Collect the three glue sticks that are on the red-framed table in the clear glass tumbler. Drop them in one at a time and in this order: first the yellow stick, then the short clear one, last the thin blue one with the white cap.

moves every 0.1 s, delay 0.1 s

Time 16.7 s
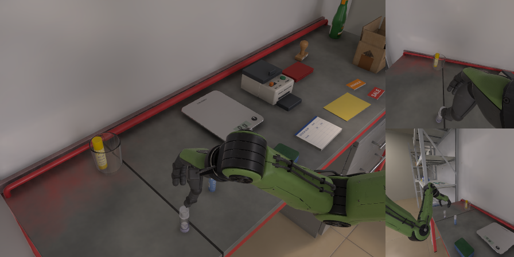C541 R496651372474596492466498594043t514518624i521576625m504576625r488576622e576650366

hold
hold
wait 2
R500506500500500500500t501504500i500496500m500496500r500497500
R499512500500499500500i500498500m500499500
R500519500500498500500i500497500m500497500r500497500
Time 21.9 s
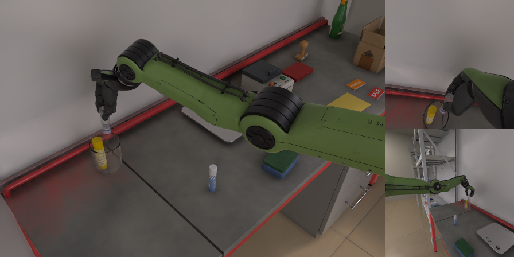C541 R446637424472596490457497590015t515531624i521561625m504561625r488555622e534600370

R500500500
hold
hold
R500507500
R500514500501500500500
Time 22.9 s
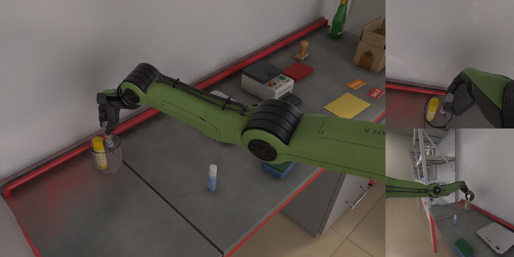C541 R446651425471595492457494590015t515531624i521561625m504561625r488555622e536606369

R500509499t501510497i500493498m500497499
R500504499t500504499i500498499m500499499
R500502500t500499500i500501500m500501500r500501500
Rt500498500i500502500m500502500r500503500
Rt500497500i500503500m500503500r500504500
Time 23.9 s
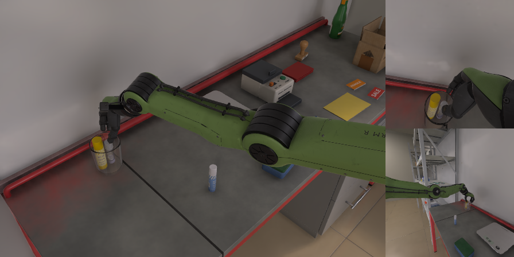C541 R446654424470595493457493590032t515523624i521571626m504570625r487568622e536607369

hold
hold
hold
hold
R500496500500501501500
R501491499500502502500t500497500i500503500m500503500r500503500
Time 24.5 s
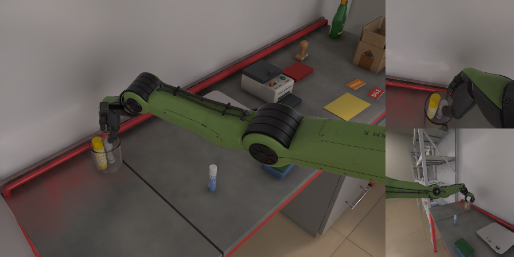C541 R446653424470595493458493590033t515523624i521571626m504571625r487571622e536608369

R503486499500503502500
R506483498500504502500
R512483496500506502500
R518486494499508501500
R524492492498509500500
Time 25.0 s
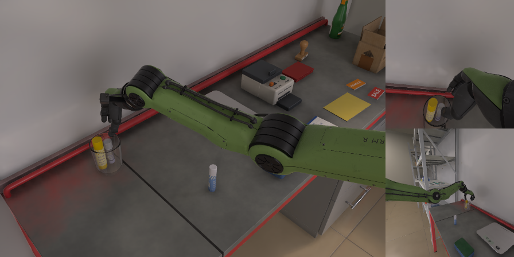C541 R450646423466594496466491594039t515520624i521574626m504574625r487574622e543618371

R528496490499509500500
R532499489499510500500
R534500488499510501500
R537501487500511502500
R539501486500511503500
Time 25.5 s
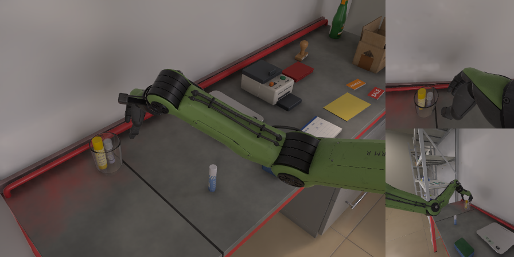C541 R467644418464593502484492598039t515520624i521574626m504574625r487574622e558631376

R542501485500512503500
R545501484501512504500
R546500483502511504500
R546501483502511504500
R546502483502510503500
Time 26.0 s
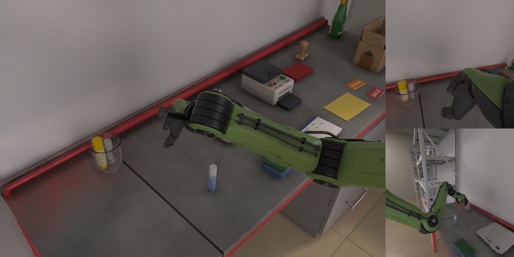C541 R494644408457589514508489599039t515520624i521574626m504574625r487574622e579637383

R545504484503509503500
R538509487502507502500
R530514490500506501500
R518517493498505501500
R509516497497504501500
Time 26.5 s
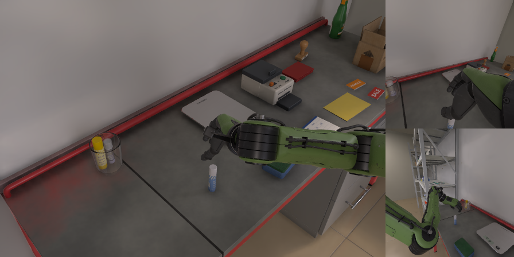C541 R512648402455587521521487597039t515520624i521574626m504574625r487574622e595637388

R504510499
hold
hold
hold
R500508499498502498500t500503500i500498500r500496500
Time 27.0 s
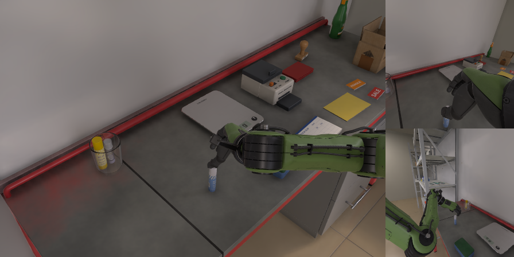C541 R513652402455587521523489597039t515520624i521574626m504574625r487574622e596637387

R500516499496503497500t500507499i500496499m500498500
R499522499494504496500t500502500i500499500m500499500
R499523499494505496500t500506499i500497499m500498499r500496500
R500517499496504497500t500501500i500498500m500497500
R500508499498503499500t500503500i500496500m500496500r500495500
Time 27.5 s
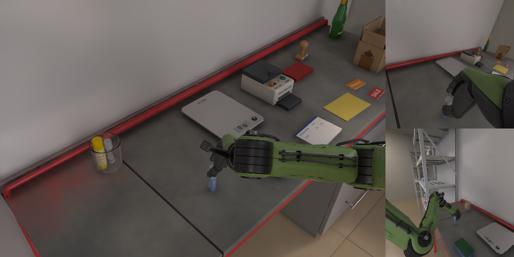C541 R513662401462591515530497595029t515526624i521570625m504571625r487568622e593643382

R500504500499502499500t500502501m500496501r500495500
R500503500i500496500m500496500r500494500
Rt500503500i500496500m500495500r500494500
R500500499500500500500t500505500i500496500m500495500r500494500
Rt500505500i500496500m500495500r500494500
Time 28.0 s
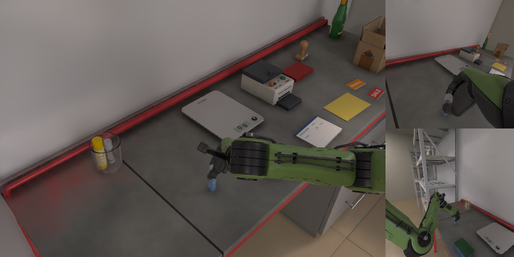C541 R513663401463592514531498595020t515530624i521564625m504564625r487560622e593643381

Rt500504500i500496500m500495500r500494500
Rt500505500i500496500m500495500r500494500
Rt500500499i500501500m500495500r500495500
R500500500t500502500i500499500m500499500r500499500
Rt500507498i500496499m500499499r500502500
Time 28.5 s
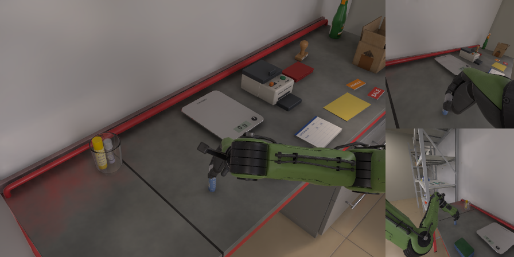C541 R513663401463592514531498595014t515532625i521562625m504559626r487552622e593643381

Rt501513496i500493498m500498498
hold
Rt501511497m501496499
R500499500i499493498
R500493500502498500500
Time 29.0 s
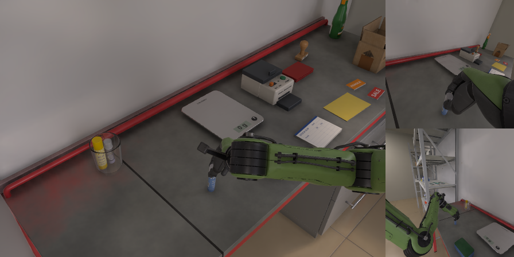C541 R513663401463592514531498595011t515534624i521562625m504560626r487555622e593643381

R500486500504495501500m500496498
R500479499506492501500
R500472499508490500500t501511497i500492498
R499463499510489500500
R496457499511489500500t501512496
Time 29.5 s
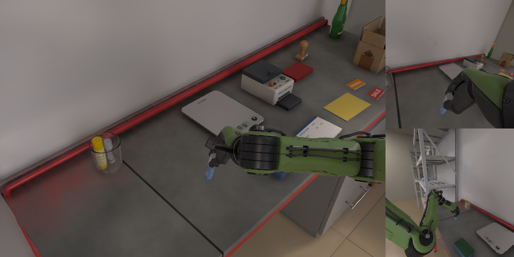C541 R513650401460589520516485598011t515535624i522561626m504559625r487555622e595637387

R487455502509491501500i499492497
R477458506505494502500
R465470510498498502500m500496498
R456482513492500501500t501513496i499491497
R451491515490499499500
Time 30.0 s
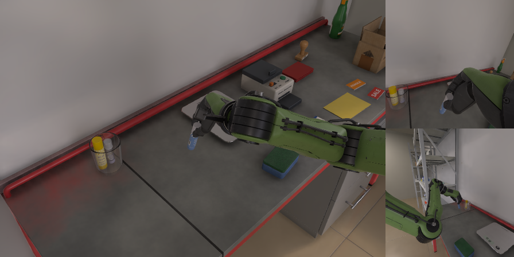C541 R498631405456588519508483598010t515535624i521561625m504559625r487555622e578634386

R450497515490497498500
R452500515492495497500
R453500515494492497500
R453500514496490498500
R454501513497489500500
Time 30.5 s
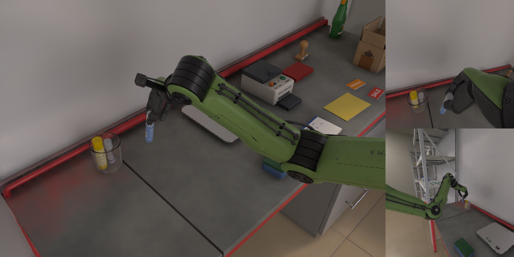C541 R472630413461592500495498600010t515535624i521561625m504559625r487555622e554627376

R455501512499489501500
R458501512500489502500
R465504510501490502500
R473507507502492502500
R483509505501495501500
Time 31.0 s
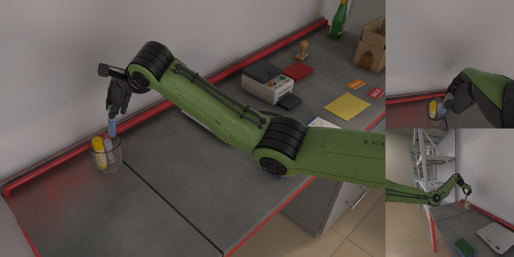C541 R451632418460591492476498597010t515535624i521561625m504559625r487555622e541615371

R491510503501497500500
R496508501501498500500
hold
hold
hold
